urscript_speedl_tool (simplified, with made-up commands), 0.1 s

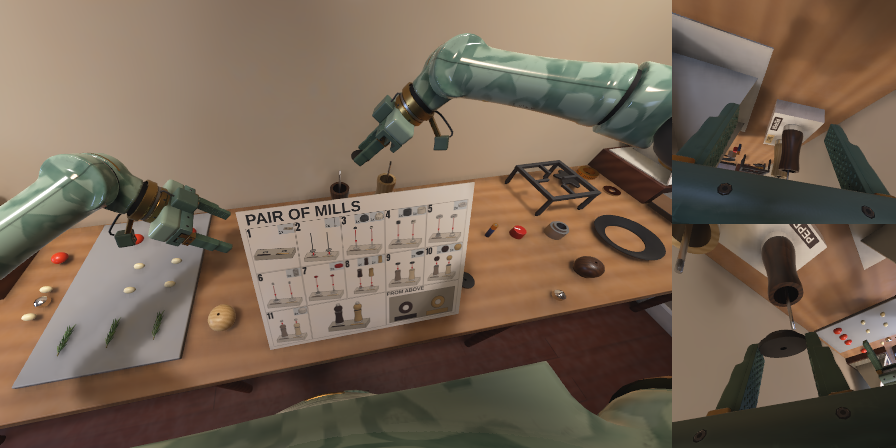R 58 297 441, -58 80 15, -25 0 -97, 40. L -235 390 304, 58 79 19, -30 -1 95, 81. Base. Head -9 51. Camera 548, 0 77 63, 100 0 0

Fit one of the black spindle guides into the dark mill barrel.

right: speedl(in_tool([-0.083, 0.022, 0.095, -0.19, 0.03, -0.23]), a=5)
right: rq_move(186)
left: speedl(in_tool([0.150, -0.159, -0.014, -0.13, 0.03, -0.21]), a=5)
left: rq_move(68)
set_base([0.000, 0.000, 0.00])
set_head([0.00, 0.00])
